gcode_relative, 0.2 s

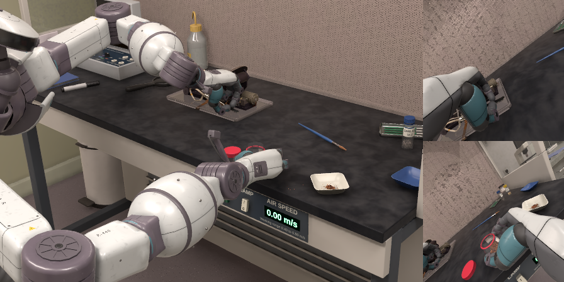R 759 46 36, -13 92 -37, 99 13 0, 44, tips 23 23 153, 30 87 154, 6 88 154. L 684 400 31, 19 30 -93, -65 -68 -35, 0, tips 24 -45 134, 28 -66 136, 9 -55 85. Camera 749 -1368 744, -6 91 -42, 100 5 -5

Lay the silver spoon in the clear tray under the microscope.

T1 G91 G1 X0.0 Y0.0 Z0.0 A0.0 B0.0 C0.0 S29.2
T2 G91 G1 X-0.1 Y0.0 Z-4.0
